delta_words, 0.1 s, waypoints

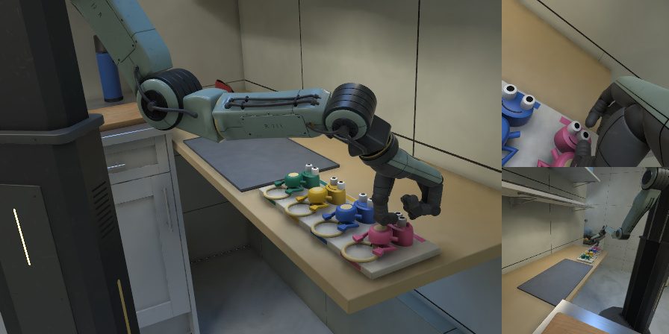R 244 437 800, -2 100 -1, 94 2 33, 12, tips 22 34 129, 23 78 131, 8 52 89, -14 48 80. Base. Camera 493, -3 36 93, 100 8 0

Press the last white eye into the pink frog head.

R down 5 tipaway 0 close 6t500505500i501495500m500500500r500500500 B499500500
